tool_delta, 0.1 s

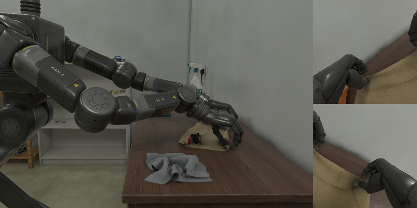R 258 284 834, 36 93 5, 92 -35 -16, 15, tips 15 32 124, 21 62 125, 4 62 125, -13 62 121, -28 64 109. L 307 284 1025, 36 91 -23, -89 40 20, 15, tips 15 -32 124, 21 -62 125, 4 -62 125, -13 -62 122, -28 -64 109. Base. Camera 1108, 0 18 98, 100 -1 0

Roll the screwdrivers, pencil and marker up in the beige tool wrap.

R500500500500500500501t499499500i500500500m500500500r500501500l500500500 L500500500500500500501t500501500i500500500m500500500r500500500l500500500 B507497500
